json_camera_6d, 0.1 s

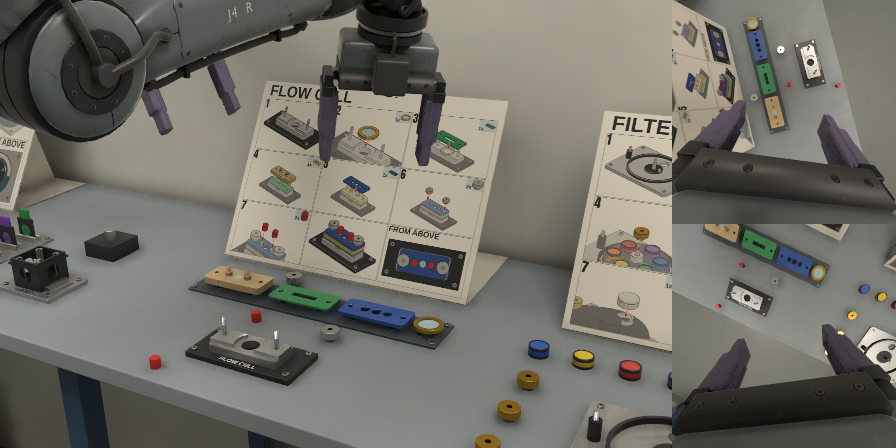R 41 -81 854, -9 85 52, 99 4 11, 94. L -188 -150 1095, 38 92 1, -79 33 -52, 94. Base. Camera 521, -3 -93 -36
{"right": {"position": [0.041, -0.081, 0.854], "rotation": [-0.074, -0.527, 0.846, 0.993, 0.041, 0.112], "gripper": 0.094}, "left": {"position": [-0.188, -0.150, 1.095], "rotation": [0.482, -0.190, -0.855, -0.789, 0.331, -0.518], "gripper": 0.094}, "base": [0.000, 0.000, 0.000]}

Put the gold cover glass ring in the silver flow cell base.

{"right": {"position": [0.041, -0.081, 0.853], "rotation": [-0.074, -0.526, 0.847, 0.993, 0.040, 0.112], "gripper": 0.094}, "left": {"position": [-0.188, -0.150, 1.095], "rotation": [0.482, -0.191, -0.855, -0.788, 0.331, -0.518], "gripper": 0.094}, "base": [-0.001, 0.009, -0.022]}
